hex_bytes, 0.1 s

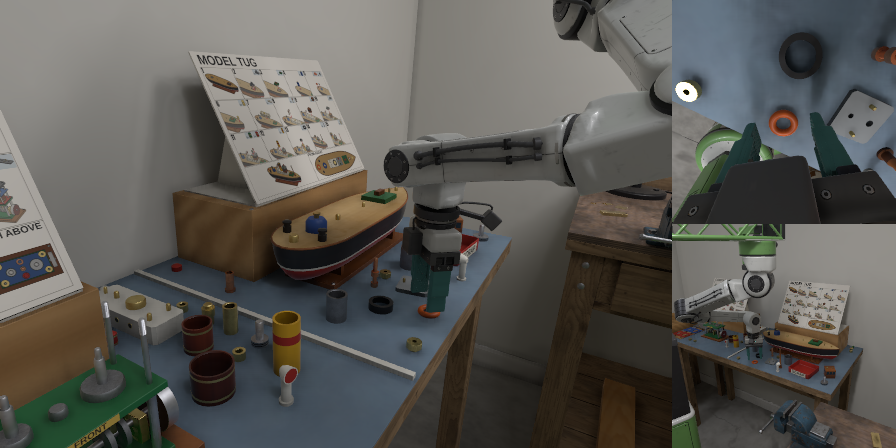R 161 340 655, 0 100 0, -21 0 98, 58. Base. Camera 376, 1 32 95, 100 -3 0

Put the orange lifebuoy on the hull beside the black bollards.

7FF7F4826800800800632800800800
